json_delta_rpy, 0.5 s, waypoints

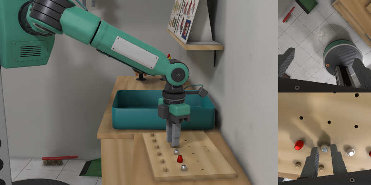R 269 -789 38, 0 0 -100, -15 -99 0, 23. L 552 371 437, 0 0 -100, 0 -100 0, 110. Base. Camera -349 -1545 431, 53 81 -24, 84 -55 0

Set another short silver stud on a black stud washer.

{"right": {"position": {"x": 0.5, "y": 0.2, "z": -10.5}}, "left": {"position": {"x": 0.1, "y": 0.0, "z": 0.0}, "rotation": {"roll": 0.0, "pitch": -0.1, "yaw": 0.0}}}
